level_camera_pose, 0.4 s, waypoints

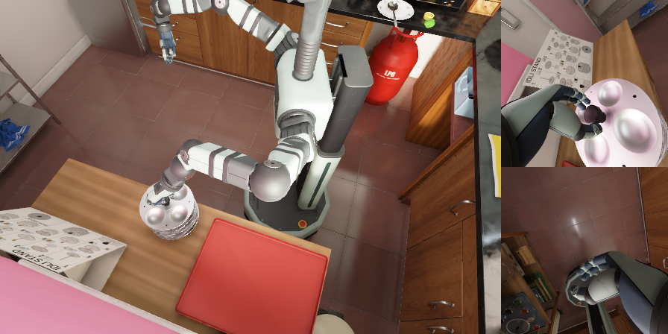R -361 877 1034, 3 55 -83, 8 83 55, 20, tips 12 24 104, 20 56 106, 5 56 105, -8 34 55. L -275 865 374, 1 100 1, 95 -1 30, 39, tips 12 -14 105, 20 -66 106, 5 -65 105, -8 -34 55. Base. Camera 1049, 0 87 49, 100 0 0
R410719509503555417508583555020t500500500i500500500m500500500r500500500 L431716344501600501595499530039t500500500i500500500m500500500r500500500 B500500500

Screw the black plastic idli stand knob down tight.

L431716343501600501531499595039
